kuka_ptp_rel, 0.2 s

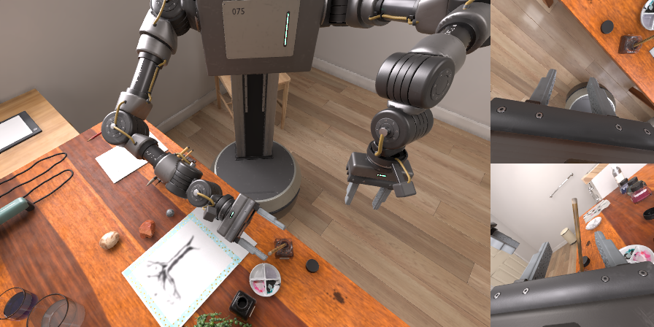R joints 53 28 -78 85 11 -1 -94, 685 -15 869, 64 77 0, 68 -57 -45, 70. L joints 109 23 -110 85 -72 11 137, 624 199 924, 17 -4 -98, -26 -97 0, 50. Torso joints 642. Camera 904 -72 1444, -61 1 -79, 5 100 -2

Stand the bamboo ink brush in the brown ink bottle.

R: PTP_REL {A1 -1.31, A2 5.09, A3 0.06, A4 6.44, A5 0.60, A6 -1.21, A7 -0.34}
L: PTP_REL {A1 -0.05, A2 0.09, A3 -0.01, A4 0.05, A5 0.06, A6 -0.05, A7 -0.03}
